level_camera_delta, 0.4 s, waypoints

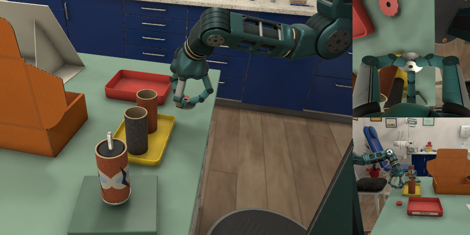R 42 409 675, -4 100 0, 58 2 -82, 22, tips 0 -20 135, 17 10 135, -16 9 136. Base. Camera 1320, 2 56 83, 100 -4 0

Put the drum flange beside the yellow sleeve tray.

R509561522500501496486t500504498i493496496m506495495 B500500500
